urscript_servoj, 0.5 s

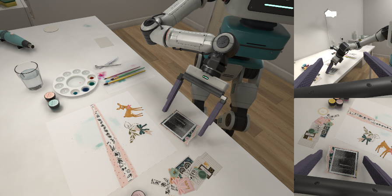R joints 52 43 -56 112 -150 101 79, 548 -281 37, 51 -30 -81, -50 -86 0, 128. L joints 40 28 -7 98 118 -86 136, 449 85 289, -8 -99 -7, -100 8 5, 128. Torso joints 248. Camera 934 -362 497, -70 -8 -71, -18 98 7
servoj([0.9150, 0.7527, -0.9733, 1.9517, -2.6102, 1.7594, 1.3823]) # right
rq_move(0) # right
servoj([0.7042, 0.4926, -0.1306, 1.7028, 2.0555, -1.5008, 2.3784]) # left
rq_move(0) # left
set_torso([0.248])

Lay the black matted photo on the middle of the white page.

servoj([0.9268, 0.7809, -1.0450, 1.9222, -2.6063, 1.6779, 1.4088]) # right
servoj([0.7019, 0.4923, -0.1305, 1.7026, 2.0548, -1.5010, 2.3760]) # left
set_torso([0.249])
